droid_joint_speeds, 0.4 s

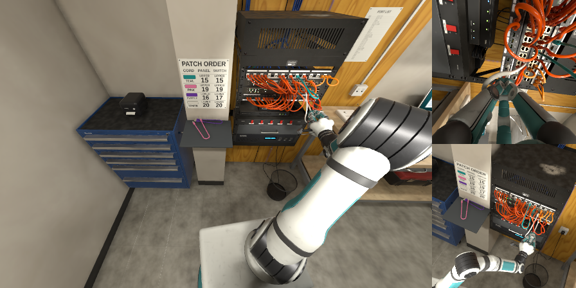R joints 54 22 118 131 63 -107, 576 -425 1178, 98 -20 3, -16 -67 72, 1, tips 0 -8 151, 8 -2 151, 5 8 149, -5 7 151, -9 -3 151. Torso joints 675. Base. Camera 21 173 1622, 68 -10 -73, -15 -99 0

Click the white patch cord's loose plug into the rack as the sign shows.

[0.03, 0.04, -0.05, -0.08, 0.06, 0.12, 0.60, 0.000, 0.000, 0.000, 0.000, 0.000, 0.000, 0.000, 0.000, 0.000, 0.000, 0.000, 0.000, 0.000, 0.000, 0.000, 0.000, 0.000, 0.000, 0.000]
